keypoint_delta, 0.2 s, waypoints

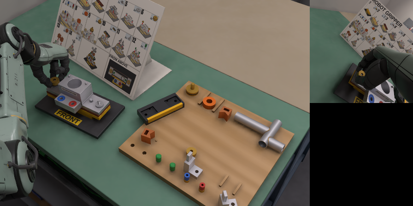R -309 733 795, 0 100 1, 47 -1 88, 14, tips 20 38 148, 31 68 149, 7 75 150, -14 51 68. Base. Camera 819, 0 73 69, 100 1 0

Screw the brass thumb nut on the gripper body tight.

R502499499505501510493501488t500503499i500499500m500499500r500499500 B500500500
